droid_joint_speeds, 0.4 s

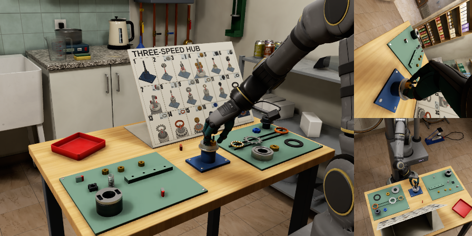R joints 24 14 0 114 52 55 -141, 465 -58 67, 34 -8 -94, 22 98 0, 12, tips 13 22 105, 13 57 106, 6 37 59. Torso joints 530. Base. Camera -116 465 422, 77 -54 -36, -56 -83 3

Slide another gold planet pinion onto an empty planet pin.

[-0.02, -0.05, -0.01, -0.03, -0.07, 0.08, 0.13, 0.84, 0.000, 0.000, 0.000, 0.000, -0.003, -0.001, -0.001, 0.000, 0.004, 0.000, 0.000, 0.000, 0.000]
